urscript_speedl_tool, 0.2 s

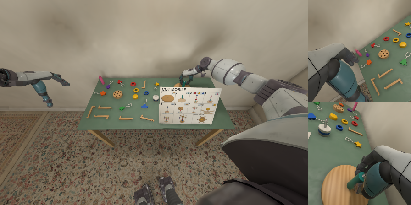R 290 678 719, 1 100 -1, -90 1 44, 18, tips 21 41 153, 34 81 155, 9 77 154. L -510 412 361, 0 100 0, -5 0 -100, 119, tips 22 14 152, 30 -130 154, 6 -130 154. Base. Head -20 54. Camera 773, 0 81 59, 100 0 0

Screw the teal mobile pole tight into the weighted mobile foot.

speedl(in_tool([0.001, -0.003, 0.004, 0.00, 0.01, 1.09]), a=5) # right
rq_move(248) # right
set_thumb([0.005, -0.004, 0.002]) # right
set_index([0.000, 0.000, 0.000]) # right
set_middle([0.000, 0.000, 0.000]) # right
speedl(in_tool([0.000, 0.000, 0.000, 0.00, 0.00, 0.00]), a=5) # left
rq_move(0) # left
set_thumb([0.000, 0.000, 0.000]) # left
set_index([0.000, 0.000, 0.000]) # left
set_middle([0.000, 0.000, 0.000]) # left
set_base([0.000, 0.000, 0.00])
set_head([0.00, 0.00])
